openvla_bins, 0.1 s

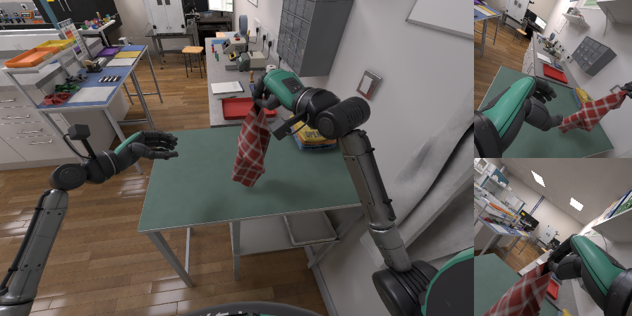R 53 -143 479, -34 7 94, -35 -93 -6, 0, tips 13 46 122, 19 56 126, 4 54 125, -12 48 122, -27 50 109. L -174 -30 513, 91 7 42, 26 68 -68, 40, tips 15 -20 124, 21 -74 126, 4 -75 126, -13 -75 122, -28 -77 110. Base. Head -8 45. Camera 1508, 0 -71 -71

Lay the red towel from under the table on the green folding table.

127 128 128 128 123 122 0 128 128 128 128 128 128 128 128 128 128 128 128 128 128 128 131 128 130 128 134 131 107 128 128 128 128 128 128 128 128 128 128 128 128 128 128 128 128 128 128 128 128
